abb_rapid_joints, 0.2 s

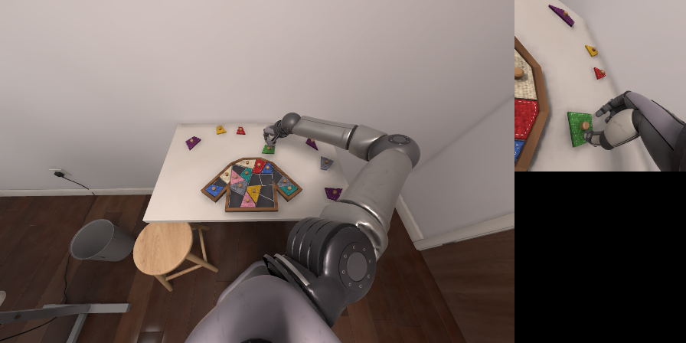R joints 124 89 39 97 -108 -38 26, 479 -432 45, 0 0 -100, 99 -14 0, 18, tips 12 18 104, 12 61 106, 6 36 62, -8 34 55. Torso joints 720. Base. Head -40 55. Camera 105 -49 602, 43 -36 -82, -64 -77 0
MoveAbsJ [123.7,89.3,39.5,97.1,-107.7,-38.2,25.6], vmax, fine, tool0;
g_MoveTo 17.7;
Set_thumb [12.4,18.3,104.5];
Set_index [12.5,60.9,105.8];
Set_middle [5.6,36.3,62.3];
Set_ring [-8.1,34.0,55.4];
Set_torso [720.1];
Set_base [0.0,0.0,0.0];
Set_head [-40.1,55.4];

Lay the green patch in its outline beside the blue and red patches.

MoveAbsJ [121.4,87.5,37.3,95.8,-108.6,-33.9,27.8], vmax, fine, tool0;
g_MoveTo 9.0;
Set_thumb [12.4,23.2,104.5];
Set_index [12.5,52.9,105.4];
Set_middle [5.6,36.3,62.5];
Set_ring [-8.1,34.1,54.8];
Set_base [-0.1,0.1,0.0];
Set_head [-39.9,55.4];
